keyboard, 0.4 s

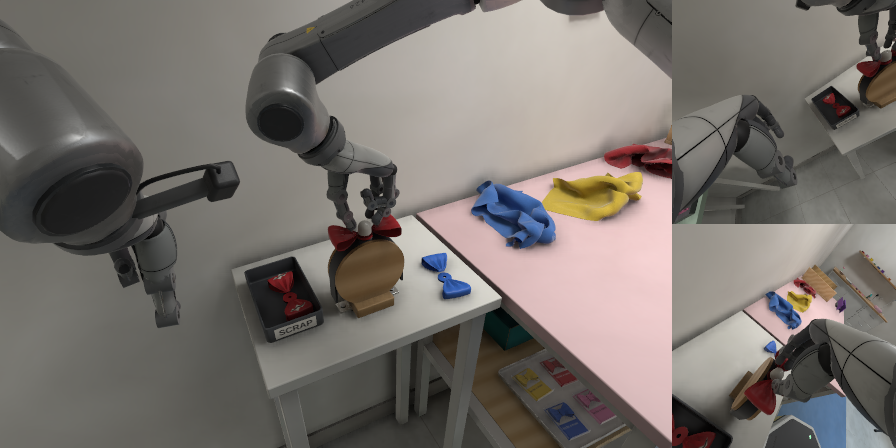R 14 345 524, 0 100 0, 87 0 49, 24, tips 15 30 134, 26 70 135, 7 70 136, -11 43 72. L -191 283 306, 0 100 0, 41 0 -91, 19, tips 16 -26 122, 17 -75 123, 7 -47 80, -11 -43 71. Base. Camera 520, -4 56 83, 100 7 0

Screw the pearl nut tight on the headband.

R> q48 L> x1
